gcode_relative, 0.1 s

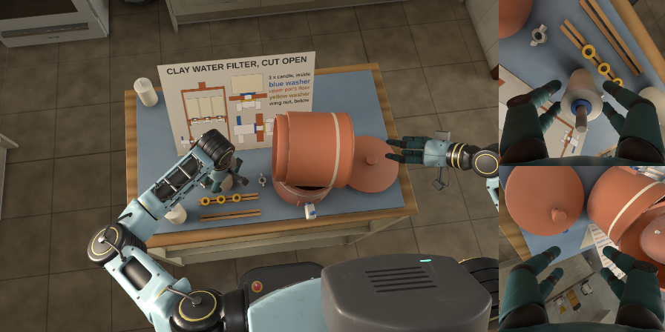R 433 -280 1021, 47 57 -67, -24 82 53, 58, tips 19 -37 131, 19 37 131, -19 37 131, -19 -37 131. L 440 195 917, 0 0 -100, -70 71 0, 58, tips 18 37 131, 19 -37 131, -19 -37 131, -19 37 131. Base. Camera 116 150 1941, 32 -3 -95, -11 -99 0

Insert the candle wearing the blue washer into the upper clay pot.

T1 G91 G1 X0.0 Y0.0 Z0.0 A0.0 B0.0 C0.0 S58.8
T2 G91 G1 X0.0 Y0.0 Z0.0 A0.0 B0.0 C0.0 S47.3
